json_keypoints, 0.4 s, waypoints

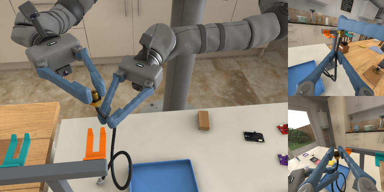R 769 -162 343, 63 77 0, 77 -63 0, 11. L 752 -150 245, 93 -33 -17, -33 -94 0, 5. Camera 1029 -25 622, -68 -12 -72, -17 99 0
{"right": {"points": [692.6, -255.1, 343.2, 756.4, -152.3, 343.0, 780.7, -172.1, 343.1]}, "left": {"points": [640.7, -110.5, 265.8, 747.9, -161.8, 244.9, 756.4, -137.8, 244.9]}}

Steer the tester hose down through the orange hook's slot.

{"right": {"points": [729.8, -244.2, 326.5, 798.1, -145.1, 326.4, 813.6, -157.8, 326.4]}, "left": {"points": [684.9, -102.0, 246.9, 792.9, -151.1, 226.0, 799.6, -132.1, 225.9]}}
